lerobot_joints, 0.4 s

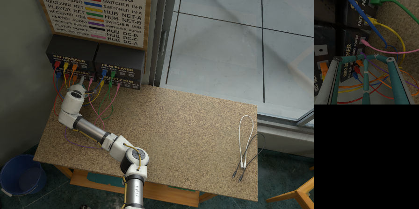R joints 60 0 -76 72 18 -67 -94, 770 175 184, 69 17 -70, -72 26 -65, 7, tips 0 -15 199, 7 2 199, -7 2 199. Torso joints 448. Base. Camera 99 -202 1419, 45 -3 -89, 11 -99 8
{"j1.pos": 59.6, "j2.pos": 0.0, "j3.pos": -75.5, "j4.pos": 72.2, "j5.pos": 17.6, "j6.pos": -66.8, "j7.pos": -94.1, "grip.pos": 4, "thumb_x.pos": 0.0, "thumb_y.pos": -15.0, "thumb_z.pos": 199.5, "index_x.pos": 6.8, "index_y.pos": 2.2, "index_z.pos": 198.9, "middle_x.pos": -6.8, "middle_y.pos": 2.0, "middle_z.pos": 199.0, "t1.pos": 447.7, "forward.pos": 0.0, "left.pos": 0.0, "turn_left.pos": 0.0}

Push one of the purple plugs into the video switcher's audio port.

{"j1.pos": 55.5, "j2.pos": -0.1, "j3.pos": -80.1, "j4.pos": 71.5, "j5.pos": -1.3, "j6.pos": -64.6, "j7.pos": -82.3, "grip.pos": 2, "thumb_x.pos": 0.0, "thumb_y.pos": -14.3, "thumb_z.pos": 199.4, "index_x.pos": -4.0, "index_y.pos": 0.0, "index_z.pos": 195.4, "middle_x.pos": 4.0, "middle_y.pos": -0.3, "middle_z.pos": 195.4, "t1.pos": 447.7, "forward.pos": 0.1, "left.pos": -0.1, "turn_left.pos": 0.0}
